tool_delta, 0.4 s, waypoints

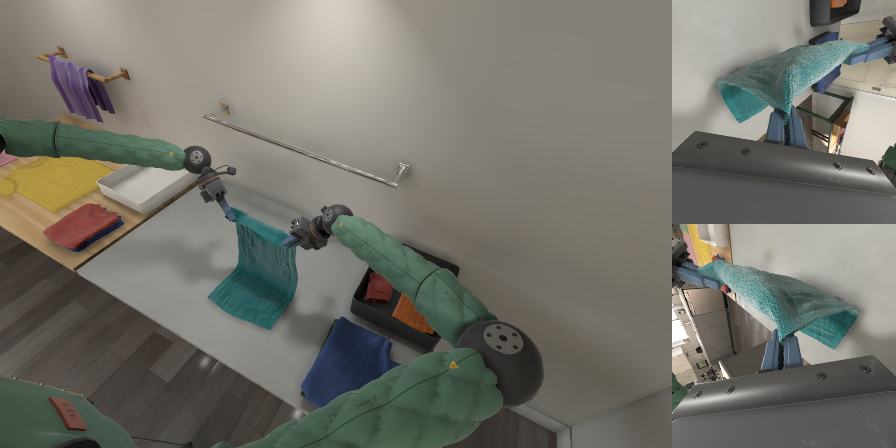R -84 740 648, -68 71 17, 73 68 7, 4. L -280 740 749, 53 71 -46, 37 -68 -63, 4. Base. Camera 1011, 6 70 71, 100 -9 0

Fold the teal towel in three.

R531542519500500500502 L531458519500500500502 B500500500
